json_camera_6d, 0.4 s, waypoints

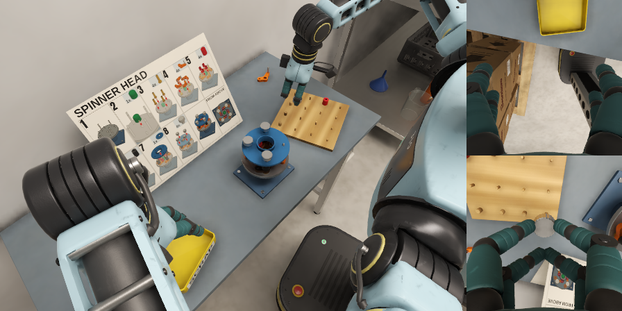R 170 -172 827, -3 54 84, -37 78 -51, 18, tips 18 -17 130, 19 17 131, -19 6 127, -19 -5 127. L -106 151 416, 5 56 83, 57 -69 44, 112, tips 19 66 131, 19 -66 131, -19 -66 131, -19 66 131. Base. Camera 739, -5 -56 -82
{"right": {"position": [0.170, -0.172, 0.827], "rotation": [0.930, 0.323, -0.176, -0.367, 0.775, -0.514], "gripper": 0.018, "thumb": [0.018, -0.017, 0.130], "index": [0.019, 0.017, 0.131], "middle": [-0.019, 0.006, 0.127], "ring": [-0.019, -0.005, 0.127]}, "left": {"position": [-0.106, 0.151, 0.416], "rotation": [-0.818, -0.450, 0.358, 0.573, -0.694, 0.437], "gripper": 0.112, "thumb": [0.019, 0.066, 0.131], "index": [0.019, -0.066, 0.131], "middle": [-0.019, -0.066, 0.131], "ring": [-0.019, 0.066, 0.131]}, "base": [0.000, 0.000, 0.000]}

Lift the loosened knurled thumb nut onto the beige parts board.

{"right": {"position": [0.212, -0.216, 0.907], "rotation": [0.120, 0.861, -0.494, -0.992, 0.123, -0.026], "gripper": 0.003, "thumb": [0.018, -0.001, 0.124], "index": [0.018, -0.010, 0.118], "middle": [-0.019, -0.005, 0.121], "ring": [-0.019, 0.006, 0.120]}, "left": {"position": [-0.106, 0.151, 0.416], "rotation": [-0.818, -0.449, 0.359, 0.573, -0.693, 0.438], "gripper": 0.112, "thumb": [0.019, 0.066, 0.131], "index": [0.019, -0.066, 0.131], "middle": [-0.019, -0.066, 0.131], "ring": [-0.019, 0.066, 0.131]}, "base": [0.000, 0.000, 0.000]}
